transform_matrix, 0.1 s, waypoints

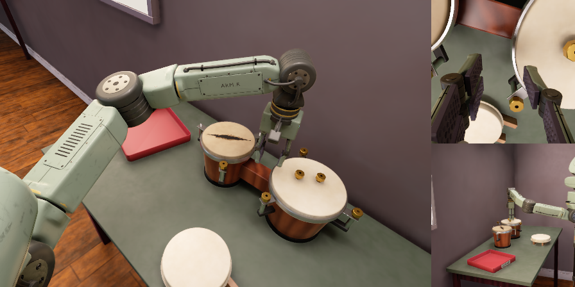R 612 -424 224, 1 -1 -100, -29 -96 0, 44. Base. Camera 122 -303 697, 74 4 -68, 12 -99 7
matrix: 0.957 -0.289 0.005 0.612 -0.289 -0.957 -0.007 -0.424 0.007 0.005 -1.000 0.224; gripper: 0.044
base: 0.000 0.000 0.000

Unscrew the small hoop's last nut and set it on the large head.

matrix: 0.965 -0.261 0.001 0.616 -0.261 -0.965 0.000 -0.351 0.001 -0.001 -1.000 0.219
